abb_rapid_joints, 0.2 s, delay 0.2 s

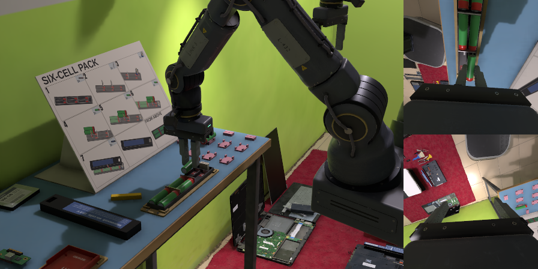R joints -7 9 5 105 -21 72 20, 393 -210 245, 0 0 -100, 0 100 0, 110. L joints 19 31 4 107 -24 40 -72, 437 296 49, 3 -10 -99, 96 27 0, 17. Torso joints 498. Base. Camera -486 1208 637, 65 -67 -37, -72 -70 0
T_ROB_R: MoveAbsJ [-7.2,8.8,4.8,104.7,-21.4,72.2,19.6], vmax, fine, tool0;
T_ROB_R: g_MoveTo 110.0;
T_ROB_L: MoveAbsJ [18.9,30.5,4.2,106.9,-24.4,39.5,-71.6], vmax, fine, tool0;
T_ROB_L: g_MoveTo 16.9;
Set_torso [497.8];
Set_base [0.0,0.0,0.0];

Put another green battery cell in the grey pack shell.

T_ROB_L: MoveAbsJ [19.5,32.5,3.8,107.1,-24.9,37.2,-71.6], vmax, fine, tool0;
T_ROB_L: g_MoveTo 0.0;
